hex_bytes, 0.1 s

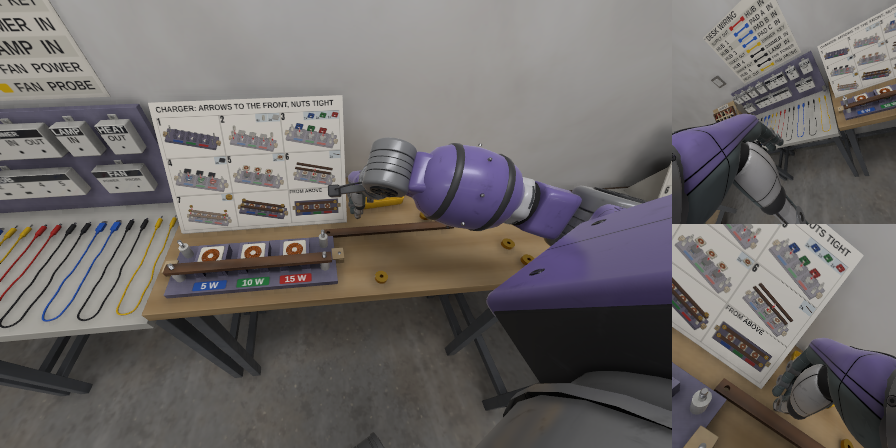R 49 420 408, 0 100 0, -13 0 99, 0, tips 15 40 125, 24 55 126, 6 53 125, -10 40 66. L -389 125 -133, 0 100 0, 53 0 -85, 96, tips 15 12 123, 21 -106 124, 4 -106 125, -13 -107 122. Base. Head -32 49. Camera 503, 0 75 66, 100 0 0

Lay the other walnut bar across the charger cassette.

7A880382C7FE7FE81DB6C7FE7B17FF7FE8417FD80284F7FC800800800800800800800800800000800800800800800800800800800800800800800800800800800
